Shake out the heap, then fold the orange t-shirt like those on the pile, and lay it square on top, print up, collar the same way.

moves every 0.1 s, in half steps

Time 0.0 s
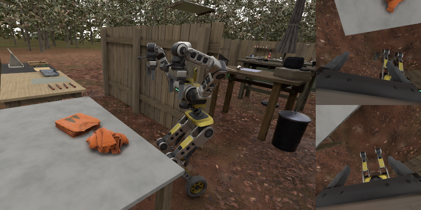C521 R495570569500600500471500596110e511529638 L529566458500600500471500596110e590537488

hold
R500496500 L500496500
R500488500e500488500 L500488500e500488500
R500476500e500474500 L500476500e502474500
R500466500e500462500 L500466500e502464500
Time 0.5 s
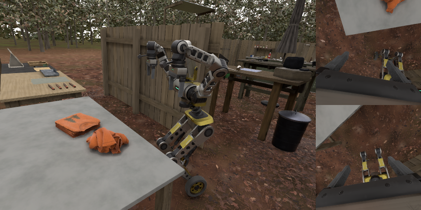C521 R495566569500600500471500596110e511527638 L529563458500600500471500596110e590534488

R500456500e500460500 L500456500e498458500
R500448500e500458498 L500448500e496456502
R500450500e502458498 L500448500e496456502
R500456500e502458498 L500456500e498458502
R500462500e500460500 L500462500e500460500
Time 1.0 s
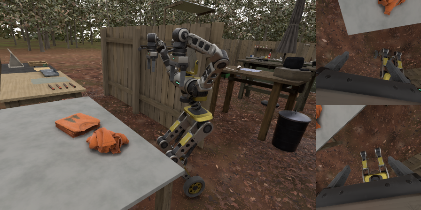C521 R495554569500600500471500596110e512515637 L529550458500600500471500596110e589522489

R500462500e498460500 L500462500e500460500
R500460500e498460500 L500460500e500460500
R500460500e500460500 L500460500e500460500
R500460500e500460500 L500460500e500460500
R500460500e500460500 L500460500e500460500
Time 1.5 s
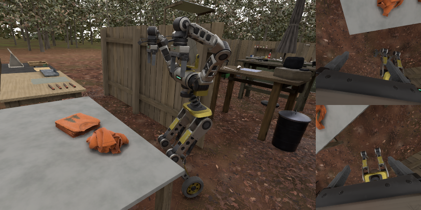C521 R495543569500600500471500596110e511505637 L529539458500600500471500596110e589511489

R500460500e500460500 L500460500e500460500
R500460500e500460500 L500460500e500460500
R500462500e500460500 L500462500e502460498
R500460500e500458500 L500462500e500460498
R500458500e500458500 L500460500e500458500
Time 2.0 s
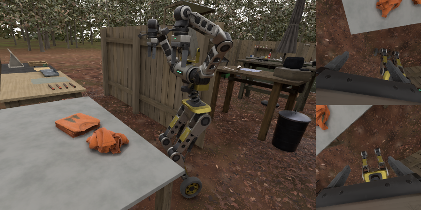C521 R495532569500600500471500596110e511493637 L529528458500600500471500596110e589500488

R500460500e500458500 L500460500e500458500
R500468500e498460502 L500466500e504460498
R500478500e498466504 L500478500e506468496
R500490500e498482502 L500490500
hold
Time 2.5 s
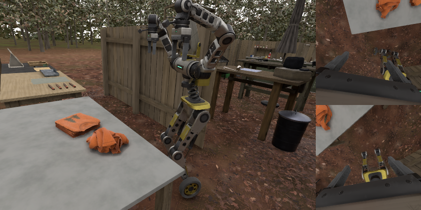C521 R495526569500600500471500596110e511484638 L529522458500600500471500596110e590491488

hold
hold
hold
L500498500
B500500503
B500500509
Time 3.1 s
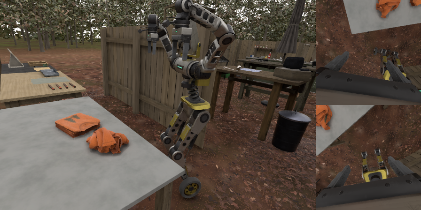C521 R495526568500600500470500595110e511484638 L530521458500600500470500596110e590492488

B501500517
B502500526
B502500533
L502500498 B502500540
R502498498 B502500547
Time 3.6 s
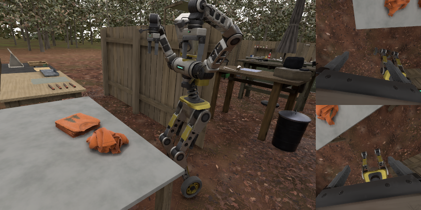C521 R498525558500600500459500591110e506484630 L546521453500600500459500591110e600492490

B503500554
B503500560
L500500500 B504500565
R500500500 B504500569
L502500500 B504501573
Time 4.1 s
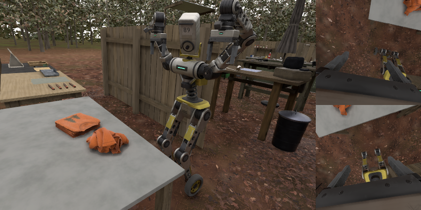C521 R507525539500600500439500579110e497484612 L578521449500600500439500579110e622492497

B504501577
B504500580
B504500582
B504500583
B504501583
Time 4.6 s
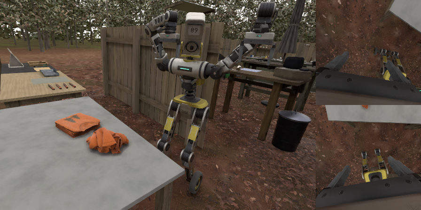C521 R524525520500600500417500557110e493484586 L620521455500600500418500557110e647492514

B505501583
B505500582
R500500500 B504500580
B504500577
B504500574
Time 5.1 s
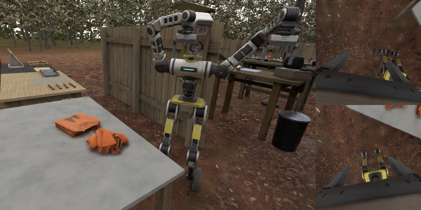C521 R546525506500600500404500529110e497484560 L657521473500600500404500529110e665492538

B504500570
B503501565
B503501560
B503500554
B503500548
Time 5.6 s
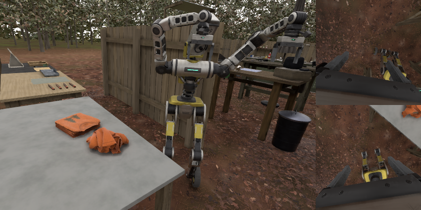C521 R565525500500600500400500507110e506484541 L681522494500600500400500507110e674492559

B502500541
R498500500 L498500498 B501500534
B501500526
B501500518
B501500510
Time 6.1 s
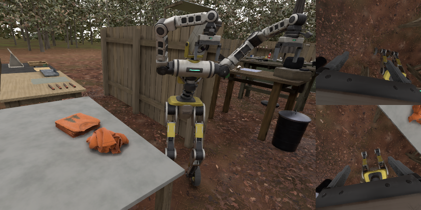C521 R574525499500600500400500496110e511484533 L690522505500600500400500496110e676492571

L498500498 B501500502
B504500493
B510500484
L500500498 B516499474
R498502496 L500500496 B522499464
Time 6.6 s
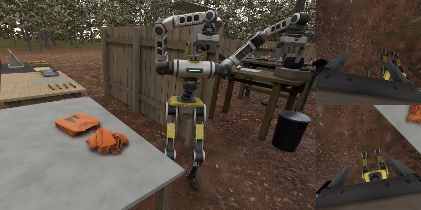C521 R569525495500600500400500502110e509484531 L685521493500600500400500502110e675492563

L498500498 B527499455
B531499447
R498500498 L498500496 B535498440
B539498434
B542497429
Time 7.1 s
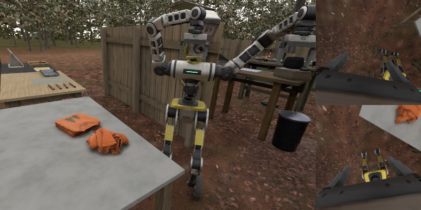C521 R548525479500600500403500524110e498485528 L661521451500600500403500524110e667491524

B545497424
L498500500 B546496421
B547496420
B547496420
B547497420
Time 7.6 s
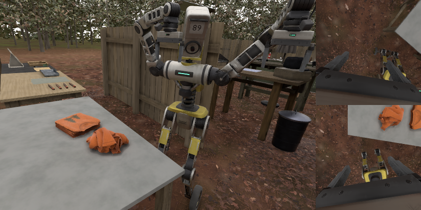C521 R515525465500600500414500551110e482485527 L614521406500600500414500551110e642491473

B546497422
R500500502 B544497426
B541497430
B537498436
B534498442
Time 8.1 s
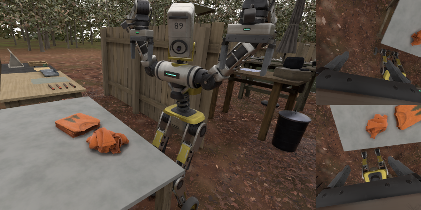C521 R483525462500600500431500572110e467485531 L563521379500600500431500572110e607491435

B530499450
L502500500 B525499458
R502500500 B519499467
L506500502 B514500476
B508500486
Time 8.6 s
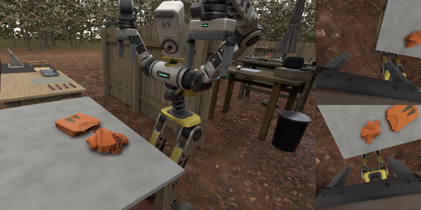C521 R467525464500600500441500581110e460485534 L536521371500600500441500581110e584492419

R502498498 L504500500
hold
hold
hold
hold
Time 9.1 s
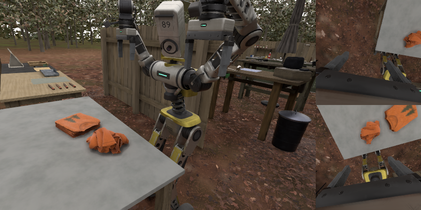C521 R467525464500600500441500581110e459485534 L536521370500600500441500581110e583492419

hold
L502502500
L506508502504502502500
L512518505508504505500
L516526507510506505500
L517534509514508507500e528520494
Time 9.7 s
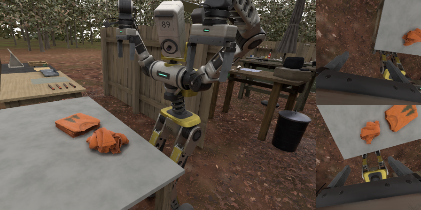C521 R467525464500600500441500581110e459485534 L538525371498600504443495582110e587494417

L519540513517510511500e535526492
L519548519521512513500e539536487
L515554523523516516500e541544483
L510558529525522520500e542552479
L504560534528526524500e540560477
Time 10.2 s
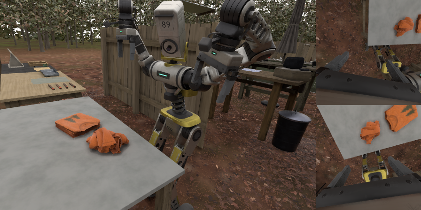C521 R467525464500600500441500581110e459484534 L542538377486596525458471586110e598505414

L497560542530530528500e536570474
L489560549532536530500e530576472
L478556559532540534500e522582469
L470554564532542536500e512586467
L464552562530542536500e502592466
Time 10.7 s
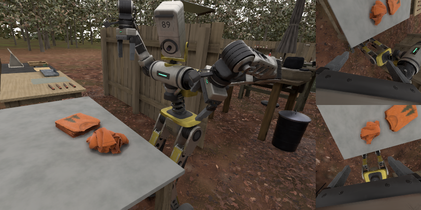C521 R467525464500600500441500581110e459485534 L538554391474577558501440580110e605526406

L459556549526536532500e488596463
L452568531519526521500e474596462
L443580516511518513500e458592463
Re502498500 L433588514506514506500e446586464
L423588517502514502500e434578468
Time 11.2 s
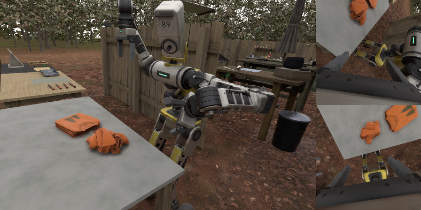C521 R467525464500600500441500581110e460484534 L524574400477562575531431566110e597551396

L412582526496516500500e418568468
L407580536492520499500e412558474
L403574544488522501500e403548480
L402566550482524501500e399538485
L404558556478524501500e394526491
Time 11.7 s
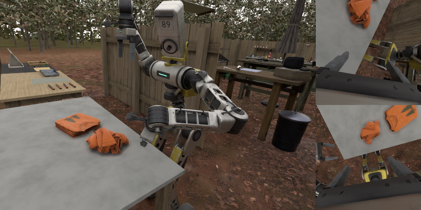C521 R467525464500600500441500581110e460484534 L498595410492568573544437564110e571567389

L406552558474526502500e394514497
L410544558470526504500e396504503
L418536557468526506500e399492507
L424530555468526506500e403486514
L428524551465526508500e406484520
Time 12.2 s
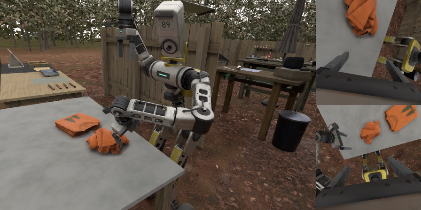C521 R467525464500600500441500581110e460484534 L475606425506585552562456565110e542567390

L435518546465526510500e414476522
L441514540467524510500e422472525
L447510537469522510500e434472526
L454508531469520512500e442474526
L458504525471518512500e450472525
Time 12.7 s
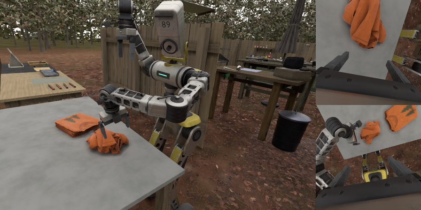C521 R467525464500600500441500581110e460484534 L459610436506597521579482559110e522560397

L462502522475518508500e456474525
L469500518480514507500e462476524
L475500514484512507500e473480518
L483500511487510507500
L487498507490506505500
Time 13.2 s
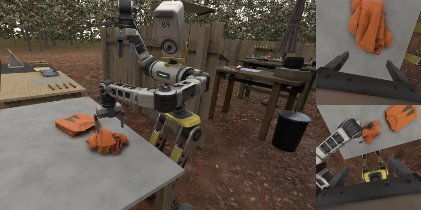C521 R467525464500600500441500581110e460484534 L451610440501600503587498550110e513554403

L494498504
hold
L500500500
hold
hold
L502514506500498500485
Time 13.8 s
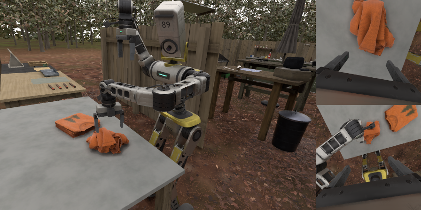C521 R467525464500600500441500581110e460484534 L450610441500600500587500549110e512554404

L505530510500496500460
L509548517500494500460
L509558519500490500470
L507560515500492500500
L503556508500494500500
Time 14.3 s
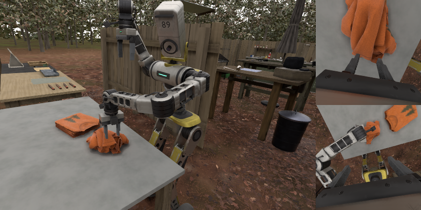C521 R467525464500600500441500581110e460484534 L452624445500600500584500555050e511561405

L502552504
L500548502e500518506
L500538500
L500526500
L500512500
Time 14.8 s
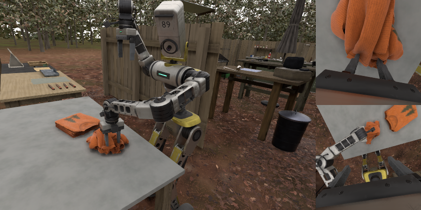C521 R467525464500600500441500581110e460484534 L452634445500600500583500555050e511566406

hold
hold
L500500500500500500490
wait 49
L500500500500500500490
hold
hold
hold
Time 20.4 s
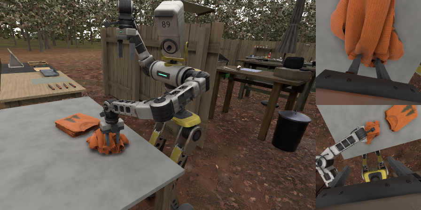C521 R467525464500600500441500581110e460484534 L452634445500600500583500555040e511566407

hold
hold
hold
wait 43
L500500500500500500490
hold
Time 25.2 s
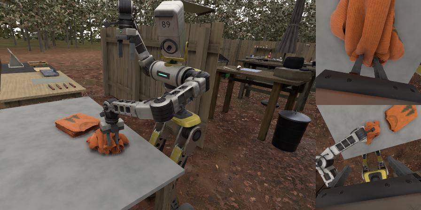C521 R467525464500600500441500581110e460484534 L452634445500600500583500555022e511566407

hold
hold
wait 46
L500500500500500500490
hold
hold
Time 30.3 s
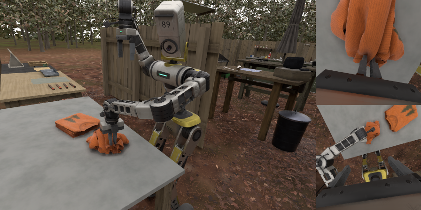C521 R467525464500600500441500581110e460484534 L452634445500600500583500555010e511566407

L500500500500500500497
hold
L500500500500500500505
hold
hold
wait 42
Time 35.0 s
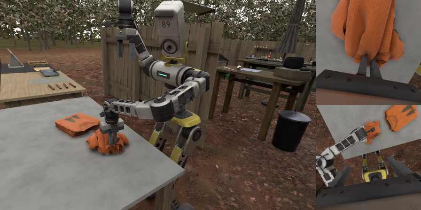C521 R467525464500600500441500581110e460484534 L452634445500600500583500555010e511566407

L502500500500500500495
L502500500500500500495
hold
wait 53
R504502498498502496500
R508504497497502492500
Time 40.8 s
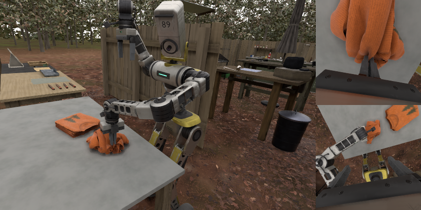C521 R468526463502600499442502581110e459484534 L452634445500600500583500555004e511566406

R514506497497504486500
R522506495495508480500e474516504
R528506494494510474500e464522506
R532504494492512465500e461524509
R538498495493516459500e457526513
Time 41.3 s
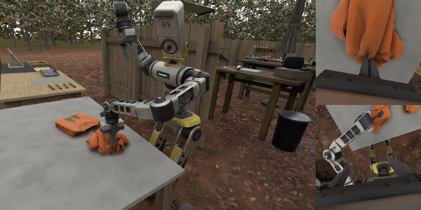C521 R475527462526596493452520586110e452489536 L452634445500600500583500555004e511566406

R542492497495518454500e453534513
R544484499495520448500e449540517
R544474501498524442500e447546520
R540460507502528434500e444552524
R531448510509530428500e444560528
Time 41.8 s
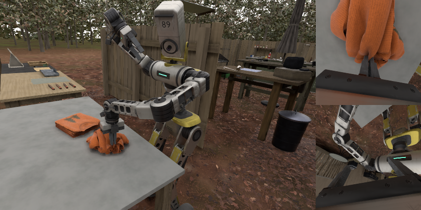C521 R486520463569570481489536592110e438500541 L452634445500600500583500555004e511566406

R521436515513530425500e446566532
R507424520517530419500e449572537
R490416525524528415500e455578543
R470410530530526412500e461582548
R450410535536522408500e466586554
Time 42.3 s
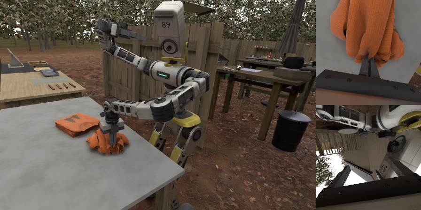C521 R484497469594509466534504594110e426519552 L452634445500600500583500555004e511566406

R429414541540518404500e476584563
R413422546545514403500e487582571
R398434549547508401500e497582574 L500502500
R388448551547502399500e507578577
R380464550547498399500e517568577
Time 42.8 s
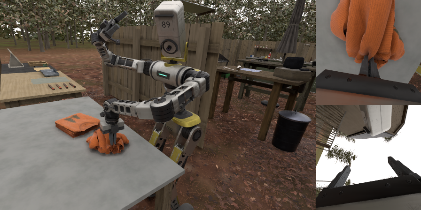C521 R457480482568449448513438577110e423541571 L452634445500600500583500555004e511566406

R379480548543494401500e527556582
R375496544539496402500e535546578 Le500502500
R371510538534500406500e539538571
R366526531528508412500
R360542527525518420500
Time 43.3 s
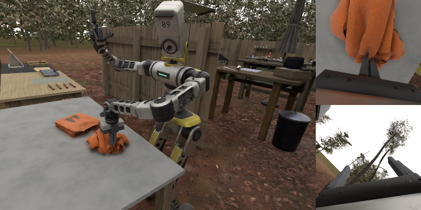C521 R422482492511433427451432555110e432553592 L452634445500600500583500555004e511566406

R358558527525524427500e541506551
R360572527526530436500
R370586527530532442500
R388596531536528448500
R410604530537522452500e528482528
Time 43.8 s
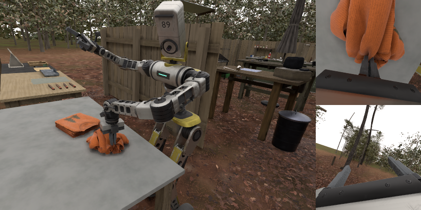C521 R388505499460465415432450553110e442552604 L452634445500600500583500555004e511566406

R432604530539514456500
R454602525539506458500
R481596521539500460500e519474515
R499588516537494462500e513478511
R515578511534488466500e506488504
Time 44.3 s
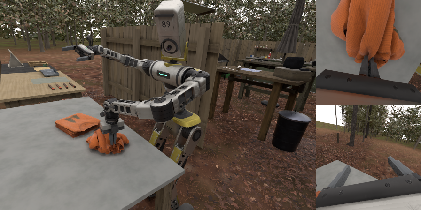C521 R381530505455513412416461537110e447546608 L452634445500600500583500555004e511566406

R528570506530484470500e498502500
R538558503526480472500e492514495
R546546499524476474500e512436503 Le502502498
R550536497522474475500e516416503
R567536486524466474500e508412495
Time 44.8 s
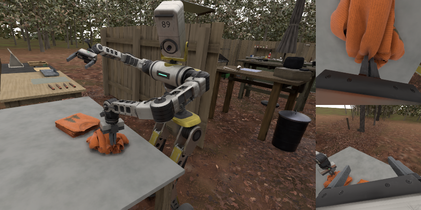C521 R389542508473537411405475519110e449543609 L452634445500600500583500555004e511566406

R582534473522458471500e497424484
R584526472518458473500
R569514483511466479500
R551506493507474484500
R540502497505478488500
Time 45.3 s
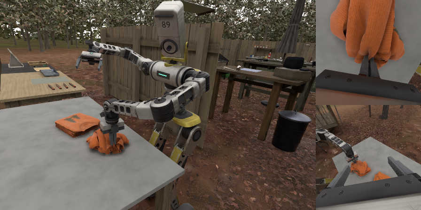C521 R406547503508550414401493486110e447531606 L452634445500600500583500555004e511566406

R534500496503482490500
R530498496501484490500
R524498496501488492500
R516498497500492496500
R510500499500494498500
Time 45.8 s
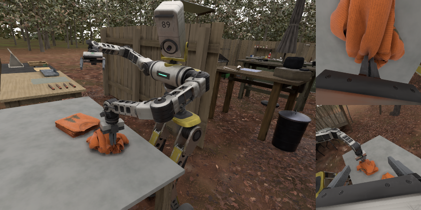C521 R413546502521550416403499475110e446529604 L452634445500600500583500555004e511566406

R504500500
hold
hold
L500482500502500500500
L500462502504500502500
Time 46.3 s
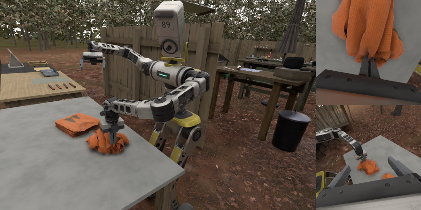C521 R413546502522550416403500474110e446528604 L452632445500600501583500555004e512566406

L498440502506500504500
L500424502506500504500e507462484
L500418502506500504500e507456484
L500418502508500505500
L500418502510498505500
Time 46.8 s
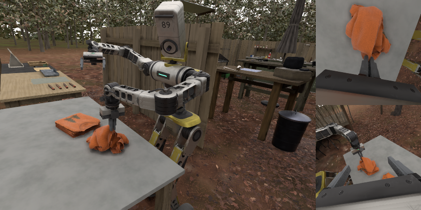C521 R413546503522550416403500474110e446529604 L452611446495600507583500556004e514557402

L498416502512498507500
L500416502513498509500
L502418500515496511500
L502418498515496511500
L502418498515496511500
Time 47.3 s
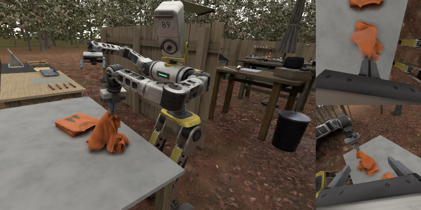C521 R413546502522550416403500474110e446529604 L452588446485597519581501558004e519550398

Re500498500 L504416496515496511500e523470485
L504416494515496509500
L504416494515498511500
L506418494515496511500
L506416494515496511500
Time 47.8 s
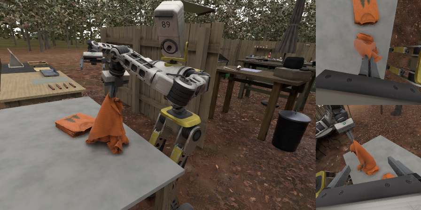C521 R413546502522550416403500474110e446528604 L454566445474591532579501561004e525543394

L504416494515496511500
L504416494515496511500
L506416494515496511500e518472495
L506416494515496511500
L504416496515498513500
